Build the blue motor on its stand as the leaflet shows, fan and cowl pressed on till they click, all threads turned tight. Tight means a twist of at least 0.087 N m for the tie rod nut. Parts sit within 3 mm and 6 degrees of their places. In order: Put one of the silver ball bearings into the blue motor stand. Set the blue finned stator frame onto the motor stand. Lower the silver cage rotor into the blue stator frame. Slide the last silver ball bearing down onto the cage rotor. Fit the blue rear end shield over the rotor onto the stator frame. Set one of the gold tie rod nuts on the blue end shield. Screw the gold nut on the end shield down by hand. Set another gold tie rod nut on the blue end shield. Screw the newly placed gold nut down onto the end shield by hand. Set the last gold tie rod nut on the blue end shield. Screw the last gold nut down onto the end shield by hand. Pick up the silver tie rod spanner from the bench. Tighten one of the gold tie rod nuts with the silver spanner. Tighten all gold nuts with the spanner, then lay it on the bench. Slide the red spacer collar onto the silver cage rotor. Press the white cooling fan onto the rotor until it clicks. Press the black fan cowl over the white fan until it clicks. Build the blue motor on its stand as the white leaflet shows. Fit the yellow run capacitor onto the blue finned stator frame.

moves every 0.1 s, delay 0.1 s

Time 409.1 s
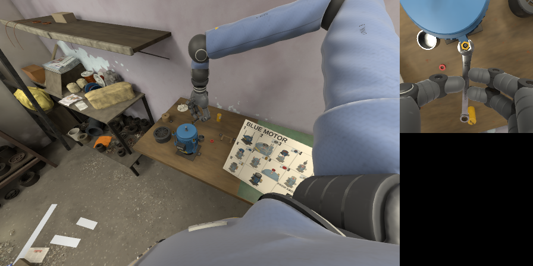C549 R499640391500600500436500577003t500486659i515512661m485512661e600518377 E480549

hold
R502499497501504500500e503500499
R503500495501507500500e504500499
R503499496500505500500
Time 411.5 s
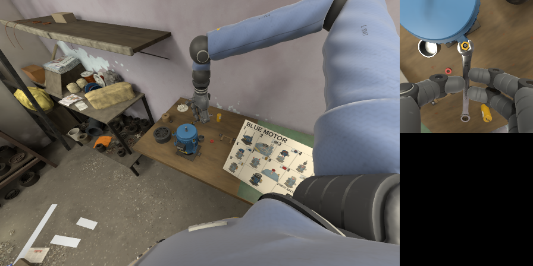C549 R500640389500600500453500588003t500487659i515512661m485513661e601519376 E480549

R501499495500505500500
hold
hold
hold
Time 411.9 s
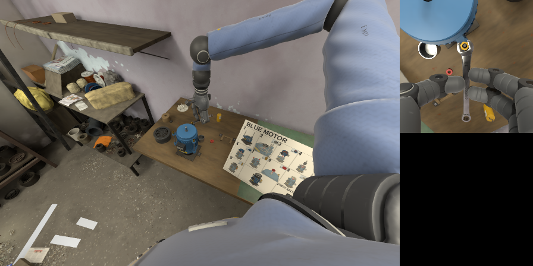C549 R501640389500600500457500590004t500487659i515512661m485513661e602519376 E480549

R501499495500503499500
R501499494500505499500
R501499495
Rt500502498
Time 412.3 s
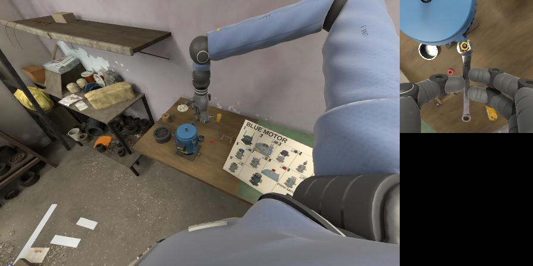C549 R501640388501600500461500592004t500487659i515512661m485513661e602519376 E480549

hold
hold
R500499497500497500500
R499499499500495500500
R498499499500494500500
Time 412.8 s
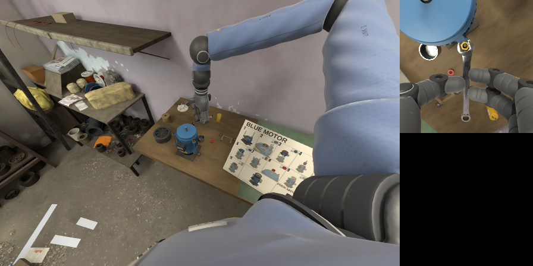C549 R501640388500600500459500591003t500487659i515512661m485512661e602520376 E480549

R498499499500493500500e498499500
R498499499
hold
hold
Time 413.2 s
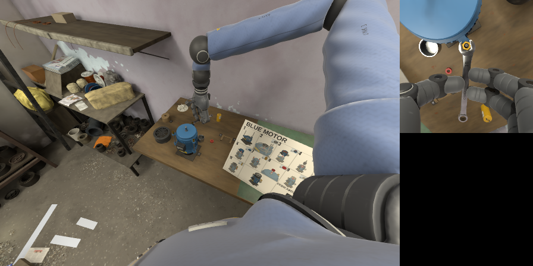C549 R500640389500600500452500588003t500486659i515512661m485511661e601519376 E480549

hold
R500499499
R501499500
R501499500
R502499501
R503499502
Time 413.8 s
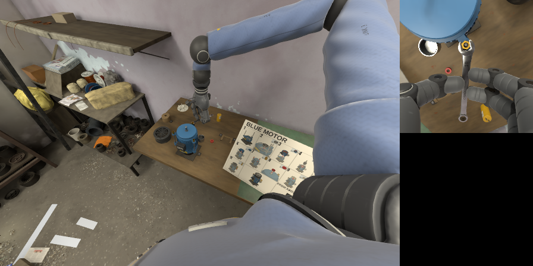C549 R501640389500600500452500588003t500486659i515512661m485511661e602519376 E480549

R503499502
R503499502
R503498503
R503498503
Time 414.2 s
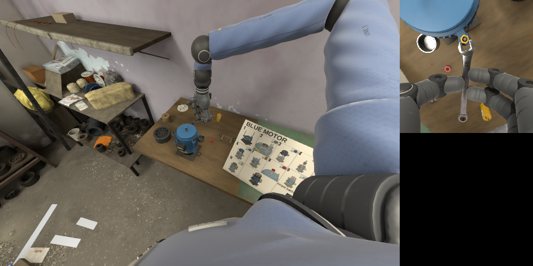C549 R502640391500600500452500588003t500486659i515511660m485511661e603519376 E480549

R502498502
R501499500
hold
hold
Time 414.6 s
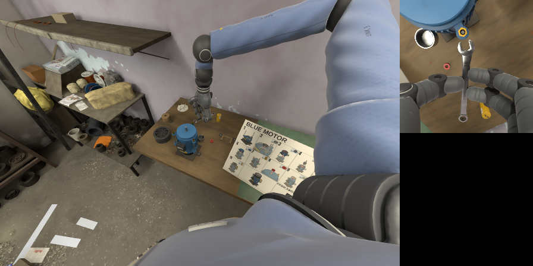C549 R503640392500600500452500588003t500486659i515511660m485511661e604520376 E480549

hold
R497498500500495499500
R495498503500490499500
R492499505500485500500
R490499507500480500500e491498503
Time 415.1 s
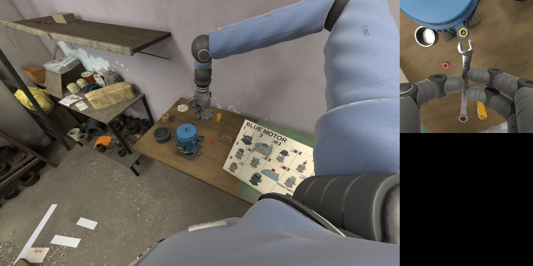C549 R502640393501600500443501583003t500485659i515511660m485511661e601519377 E480549

R488499508501476500500e487495503
R486498507501474500500m500498499e485497504
R485499506500473500500e485497504
R484499505500473500500
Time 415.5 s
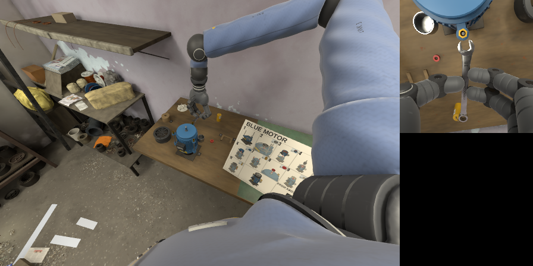C549 R497640397501600500417500556003t500486659i515511660m485511661e595516378 E480549

R484499502500473500500
R483498501500474500500
R485498499501476500500e485496503
R487498498501480500500e487495502
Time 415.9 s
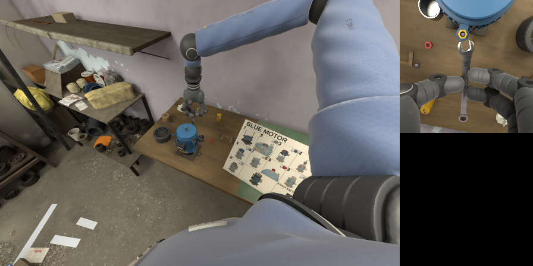C549 R490640399501600500402501519003t500486659i515511660m485511661e587514380 E480549

R490498498500485500500e492498502
R494498498500490500500e495499501
R497499499e498501501
hold
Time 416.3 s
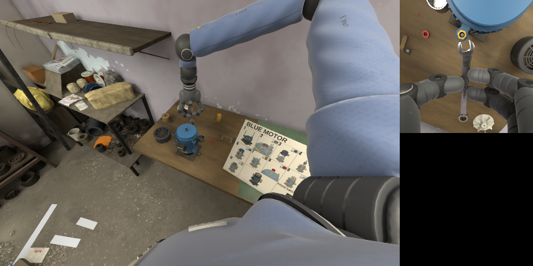C549 R487640399501600500400501498003t500486659i515511660m485511661e584513380 E480549

hold
R499498498500500500500
hold
R500497498
R501496498500500501500
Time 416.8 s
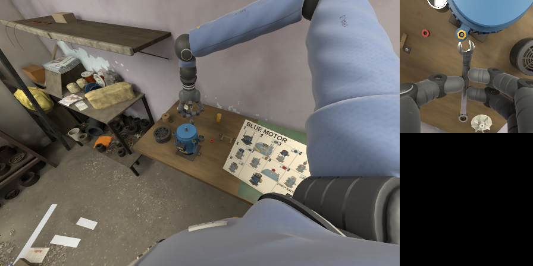C549 R487640398501600500400501498003t500486659i515511660m485511661e585513380 E480549

R501497497
R501498496
hold
R499499497
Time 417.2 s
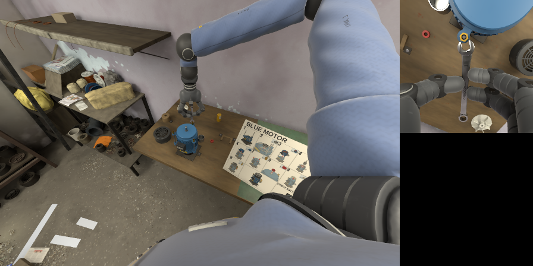C549 R487640398500600500400500498003t500486659i515511660m485511661e586513380 E480549

hold
R500498497
R500498497
R500498497
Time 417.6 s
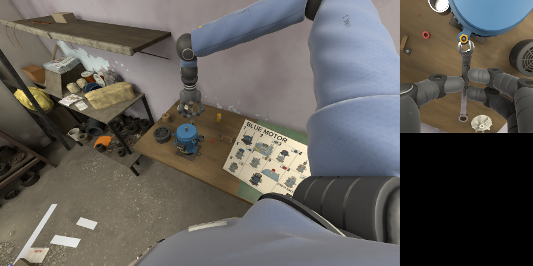C549 R487640397500600500400500498003t500486659i515511660m485511661e586513380 E480549

R500499496
R500499495
R501498494
R501498494
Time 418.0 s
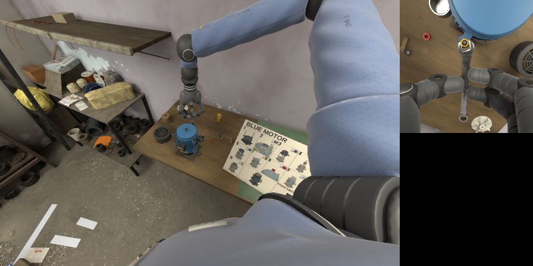C549 R488640396500600500400500498003t500485659i515511660m485511661e587513379 E480549

hold
hold
hold
R501498498500504500500
R503498498500507500500
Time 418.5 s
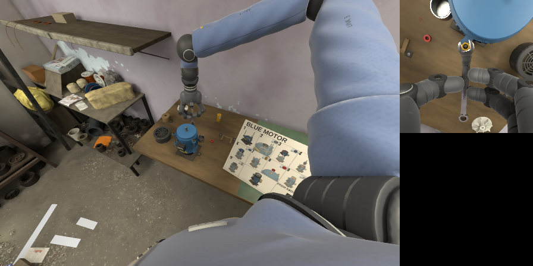C549 R488640395500600500400500499003t500485659i515511660m485511661e588513379 E480549

R504498499500509500500
R504498499500509500500
hold
hold
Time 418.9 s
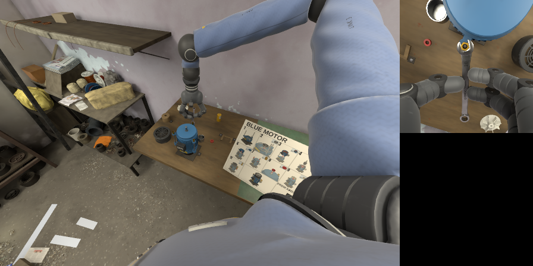C549 R490640395499600500401499511003t500486659i515511661m485512661e589514379 E480549

R503499498500503499500
R504499498500505499500
R504499499500504500500
hold
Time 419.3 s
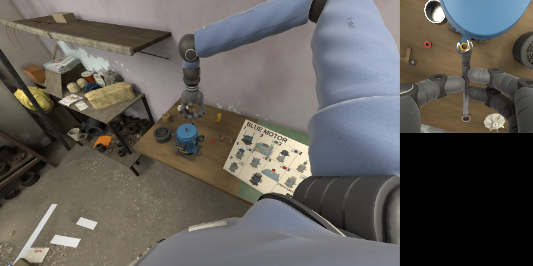C549 R490640395500600500401500516004t500486659i515512661m485513661e590515379 E480549

hold
hold
hold
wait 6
R501499499500496499500e497498500
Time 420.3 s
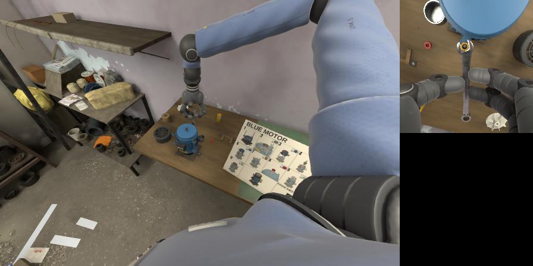C549 R490640395499600500401499517004t500486659i515512661m485513661e591515379 E480549

R499499499500492499500e496496500
R497499498500491499500
R497499498500492500500
R498499498500495500500
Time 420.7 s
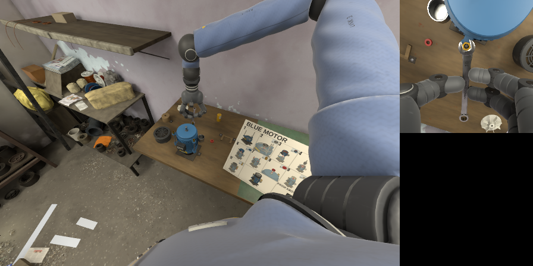C549 R489640395500600500400500506003t500486659i515512661m485511661e588513379 E480549

hold
R499498498500499500500
hold
hold
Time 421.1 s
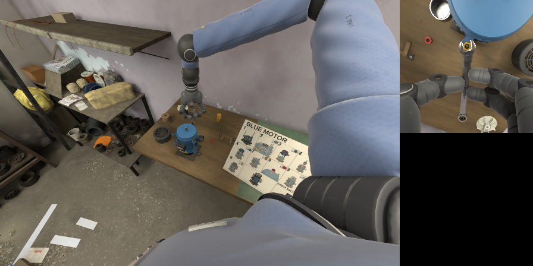C549 R489640395500600500400500503003t500486659i515512661m485511661e588513379 E480549

R499499499
R499499500
R499498501
R499498502
R499499502
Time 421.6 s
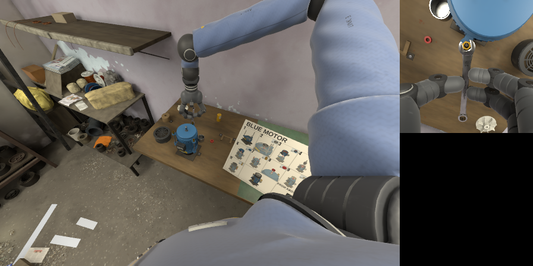C549 R489640396500600500400500503003t500486659i515512661m485511661e588513379 E480549

R498499503
R498499504
R498498504
R498498503
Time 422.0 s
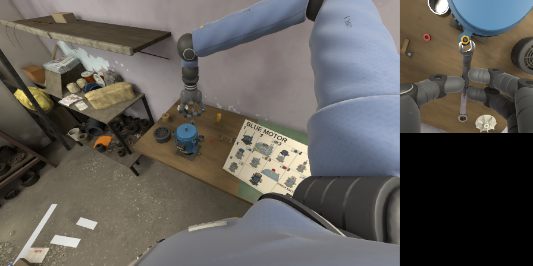C549 R488640398500600500400500503003t500486659i515512661m485511661e587513380 E480549

R498498503
hold
R499499500
hold
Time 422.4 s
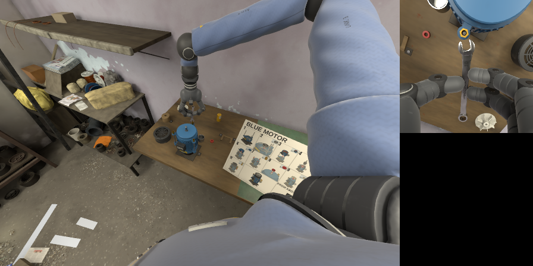C549 R488640399500600500400500503003t500486659i515511661m485511661e587514380 E480549

hold
R499490499500499500500
R498480498500496500500
R495473495500489500500e498483494
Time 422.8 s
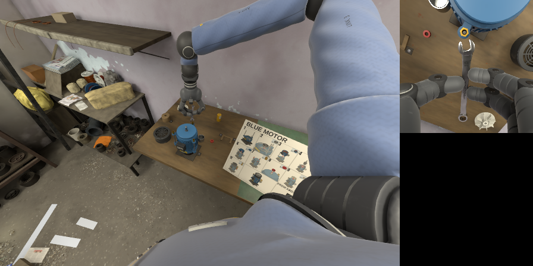C549 R488636399500600500400500500003t500486659i515511661m485511661e587512379 E480549

R492472490500481499500
R485475482501476499500
R478480474500473500500
R474484470500473500500e479485499
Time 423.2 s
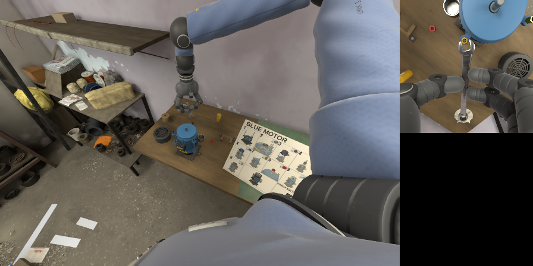C549 R481626393500600500406500467003t500486659i515511661m485511661e582503377 E480549

R473486468500473499500e475484499
R472486466500472499500e474486499
R472486466500472500500e476488498
R472486467499473500500e475487497
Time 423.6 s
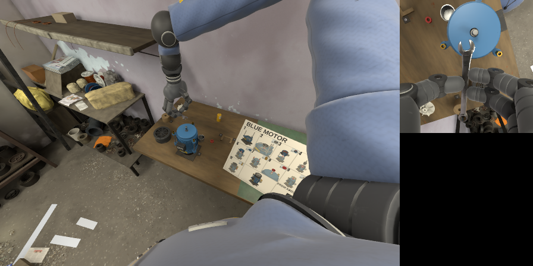C549 R470620379500600501428501431003t500486659i515511661m485511661e571496376 E480549

R472487467499473500500e474487497
R472487467500473500500e474487496
R474489468500473500500e474489496
R476494471499473500500e476492497
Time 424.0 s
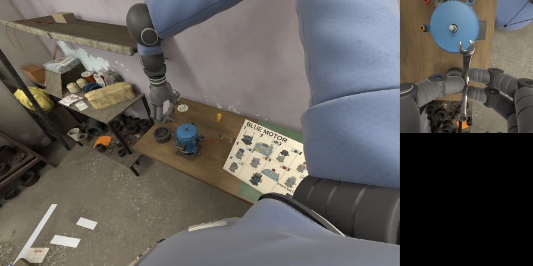C549 R458615365501600501462501407003t500486659i515511661m485511661e558489374 E480549

R479500475499472500500
R484509480500473500500
R489518485500473500500
R494529491500473500500e486513507
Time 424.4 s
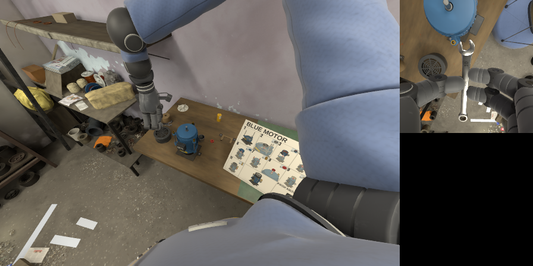C549 R451619357501600501504501400003t500486659i515511661m485511661e548489374 E480549

R498536495500473500500e488518509
R500536497500476500500e491520510
R500533497500481501500e493520510
R500525498500489501500e495516508
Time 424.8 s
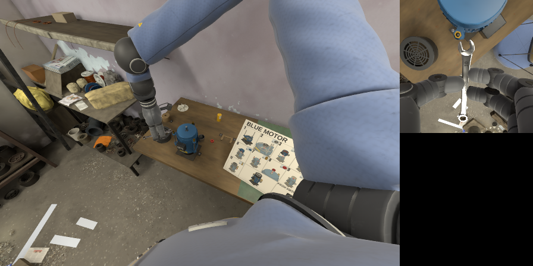C549 R450635356500600500539500408003t500486659i515511661m485511661e542496377 E480549

R500517498500496500500
R500507498500499500500
hold
R500499499
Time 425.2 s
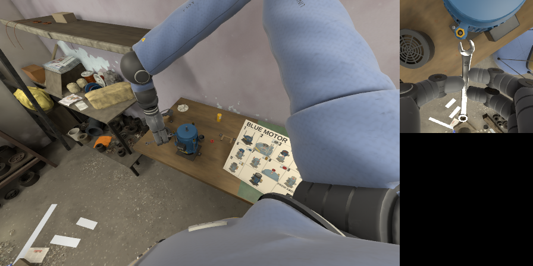C549 R451640355500600500543500410003t500486659i515511661m485511661e541499379 E480549

hold
R499499499
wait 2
R499498501500501500500
R499498502
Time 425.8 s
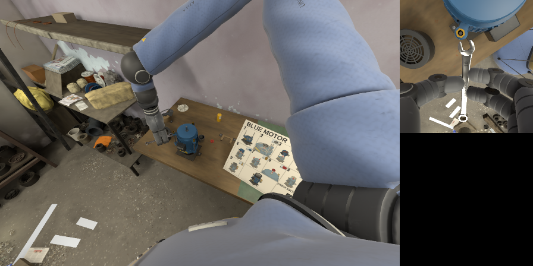C549 R451640356500600500542500409003t500486659i515511661m485511661e541499379 E480549

R499498502500501500500
R500498502
hold
R501499500
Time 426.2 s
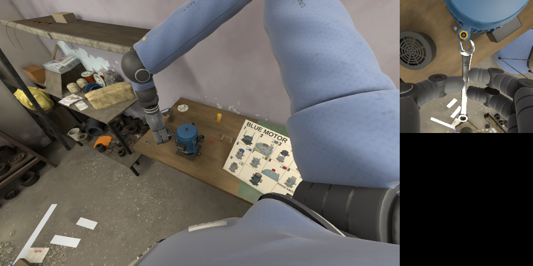C549 R451640357500600500541500409003t500486659i515511661m485511661e542499379 E480549

hold
R500499499
R500498499
R500498500
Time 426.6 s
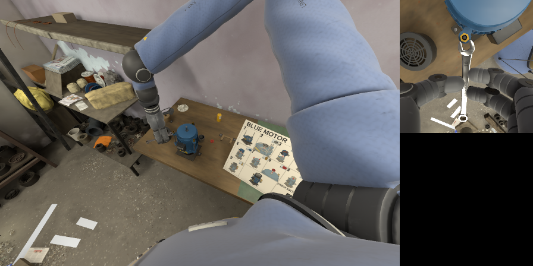C549 R451640357500600500541500409003t500486659i515511661m485511661e542499379 E480549

R501499500
R502499500
R502499501
R502499502
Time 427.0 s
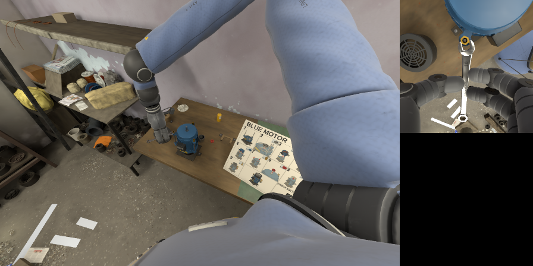C549 R452640358500600500541500409003t500486659i515511661m485511661e543499379 E480549

R503499502
R502498501
hold
hold
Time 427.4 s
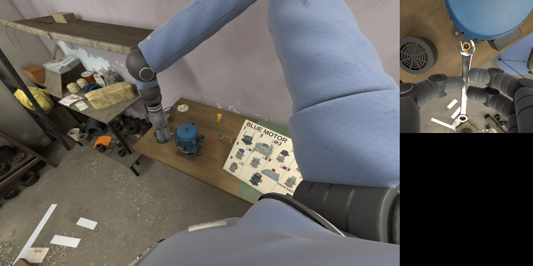C549 R453640359500600500541500409003t500486659i515512661m485511661e545499379 E480549

hold
R499499501500504500500
R498499502500508500500
R498499503500509500500
R498499503500508500500
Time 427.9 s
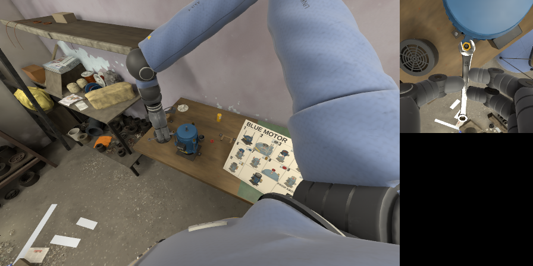C549 R453640360500600500534500406003t500486659i515512661m485511661e545501380 E480549

R498499502501505500500
R498499501501502500500
hold
hold
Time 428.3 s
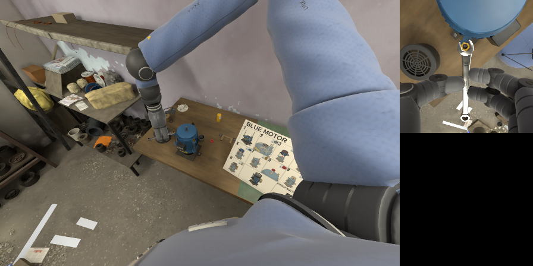C549 R452640361500600500528500404003t500486659i515512661m485512661e545501380 E480549

R498498502500503500500
R497498504500505500500e501500500
hold
hold
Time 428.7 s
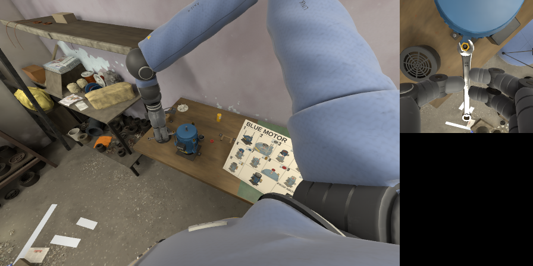C549 R452640362500600500524500403004t500487659i515513661m485514662e545501380 E480549

Rm500494497
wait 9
R498498500500497500500
R499498498500493500500
R500499497500492500500t500501499
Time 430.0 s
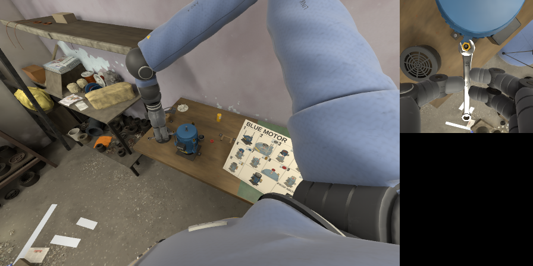C549 R452640361500600500527499404004t500487658i515513661m485513662e544500380 E480549

R500499496501492500500
hold
R500498498500498500500m500497498
hold
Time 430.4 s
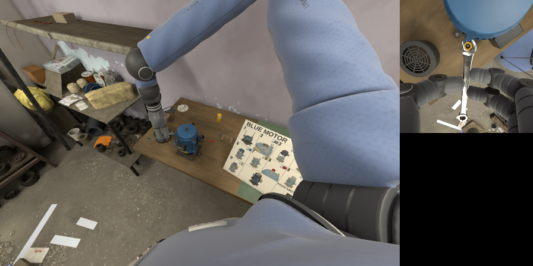C549 R453640360500600500535500406004t500486659i515513661m485511661e545500379 E480549

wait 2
R499499498
R498499498
R497499497
R496499496
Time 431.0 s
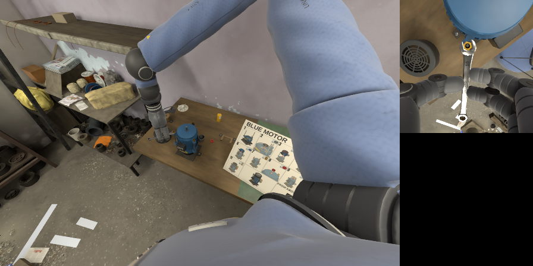C549 R452640360500600500536500407004t500486659i515512661m485511661e544500379 E480549

R496499496
R495499496
R495499495
R495499495
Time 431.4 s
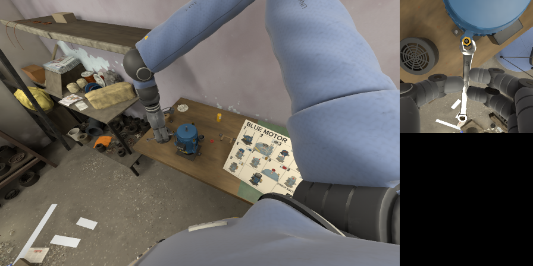C549 R451640359500600500536500407004t500485659i515512661m485511661e542500379 E480549

R495499495
R495499496
R497498497
Rt500504498
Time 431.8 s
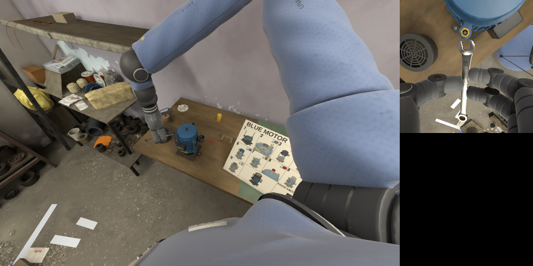C549 R449640358500600500536500407004t500485659i515511661m485511660e541500379 E480549

hold
hold
R499491499
R499481499e506488495
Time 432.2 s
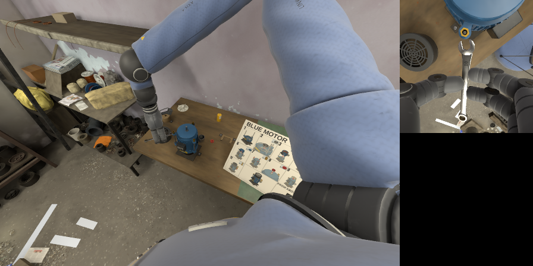C549 R449639358500600500536500407004t500485659i515511661m485511660e541499379 E480549

R499469499500498500500e510480491
R501462503500496500500e514478489
R511469516500494500500t500504497m500499500e524484493
R522483531500493500500e532493497
